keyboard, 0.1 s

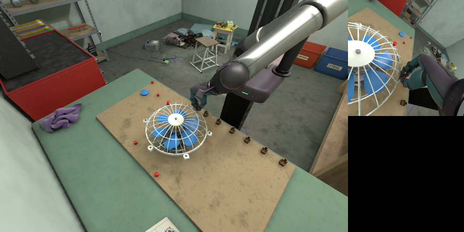R 85 481 469, -1 100 0, -57 0 82, 7, tips 15 34 124, 24 54 126, 6 57 125, -10 42 56, -22 42 51. Base. Camera 626, -2 76 65, 100 3 0

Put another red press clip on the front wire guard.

> x1 thumb 0 -4 1 index 1 3 1 middle 0 2 1
